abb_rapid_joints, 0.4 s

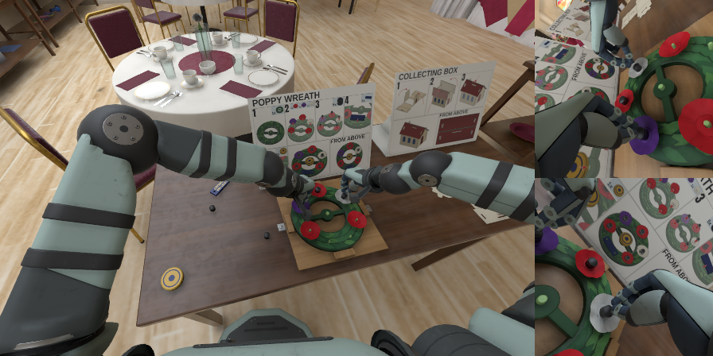R joints 120 64 50 119 44 18 -53, 489 -270 66, -1 1 -100, 98 19 0, 0, tips 13 37 104, 19 45 105, 5 43 105, -8 34 51. L joints 115 -3 58 98 32 11 -35, 462 -126 67, 1 0 -100, -68 73 -1, 0, tips 13 -34 104, 20 -41 105, 5 -41 105, -8 -34 51. Torso joints 678. Base. Camera 129 -6 605, 62 -3 -79, -5 -100 0
T_ROB_R: MoveAbsJ [120.1,63.9,50.0,119.0,43.9,17.9,-52.8], vmax, fine, tool0;
T_ROB_R: g_MoveTo 0.0;
T_ROB_R: Set_thumb [13.1,36.7,103.7];
T_ROB_R: Set_index [19.3,44.7,104.5];
T_ROB_R: Set_middle [5.2,42.7,104.6];
T_ROB_R: Set_ring [-8.1,33.7,51.4];
T_ROB_L: MoveAbsJ [114.8,-2.7,57.6,97.9,31.9,10.6,-35.0], vmax, fine, tool0;
T_ROB_L: g_MoveTo 0.0;
T_ROB_L: Set_thumb [12.5,-34.5,104.2];
T_ROB_L: Set_index [19.8,-40.6,105.1];
T_ROB_L: Set_middle [5.4,-41.2,104.8];
T_ROB_L: Set_ring [-8.2,-34.0,50.7];
Set_torso [677.9];
Set_base [0.0,0.0,0.0];

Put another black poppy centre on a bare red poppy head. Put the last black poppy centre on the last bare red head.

T_ROB_R: MoveAbsJ [120.0,63.6,50.0,118.5,43.7,17.8,-52.9], vmax, fine, tool0;
T_ROB_R: Set_thumb [13.1,37.7,102.7];
T_ROB_R: Set_index [18.9,43.0,103.9];
T_ROB_R: Set_middle [5.2,41.7,103.6];
T_ROB_R: Set_ring [-8.1,34.7,48.8];
T_ROB_L: MoveAbsJ [114.6,-3.0,57.5,97.5,31.8,10.6,-35.1], vmax, fine, tool0;
T_ROB_L: Set_thumb [12.5,-37.5,103.2];
T_ROB_L: Set_index [18.8,-39.6,105.1];
T_ROB_L: Set_middle [5.4,-39.3,104.8];
T_ROB_L: Set_ring [-8.2,-35.0,48.7];
Set_base [0.0,-0.1,0.0];
